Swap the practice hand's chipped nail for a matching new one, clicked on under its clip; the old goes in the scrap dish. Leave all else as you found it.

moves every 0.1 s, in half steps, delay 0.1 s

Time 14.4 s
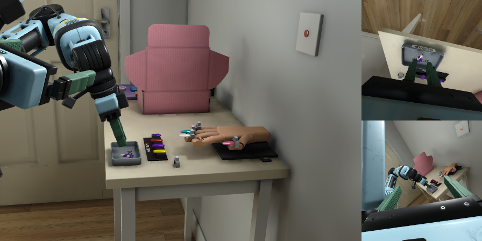C519 R455527388527507596592529472110e450586291 L471591474532595505484500599029e410529534

L560500533501500490500
L544506526501500493500
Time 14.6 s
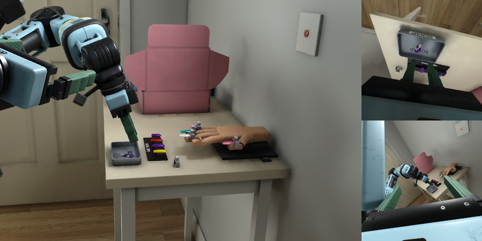C519 R455527388527507596592529472110e450586291 L478591477535593506484500599029e410530534

L531506517501502493500
L516504509
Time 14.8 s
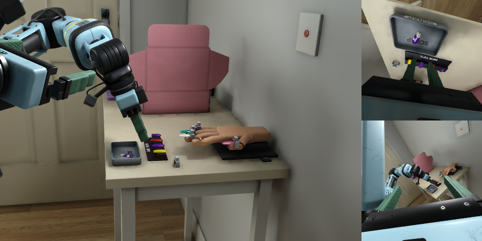C519 R455527388527507596592529472110e450586291 L483591480537593506484500599029e410530534

L506500503501500499503
hold
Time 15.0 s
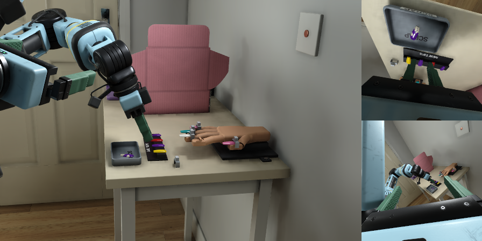C519 R455527388527507596592529472110e450586291 L484592481539592506485500599029e410530534

hold
hold
